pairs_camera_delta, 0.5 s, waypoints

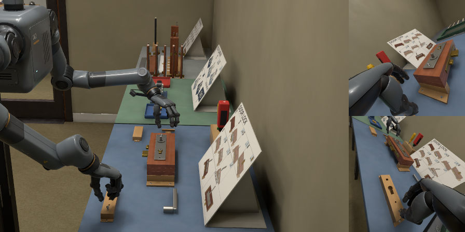R -213 248 1402, -3 93 37, 81 -19 55, 16, tips 17 31 123, 25 63 124, 6 63 125, -13 40 66. L -34 36 1920, 15 99 5, -76 8 65, 64, tips 17 -6 124, 27 -87 125, 6 -87 124, -13 -40 67. Base. Camera 826, 3 -93 -37

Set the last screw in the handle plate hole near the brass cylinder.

R: position x=+1 y=+32 z=+11 rotation rx=+0.1 ry=+0.4 rz=-1.0 thumb thumb_x=-1 thumb_y=+0 thumb_z=+0 index index_x=-1 index_y=-1 index_z=+0 ring ring_x=+0 ring_y=+0 ring_z=-1 | L: position x=+0 y=+0 z=+0 grip=+1 thumb thumb_x=+0 thumb_y=+0 thumb_z=+0 index index_x=+0 index_y=+0 index_z=+0 middle middle_x=+0 middle_y=+0 middle_z=+0 ring ring_x=+0 ring_y=+0 ring_z=+0 | base forward=+0 left=+0 turn_left=+0.0
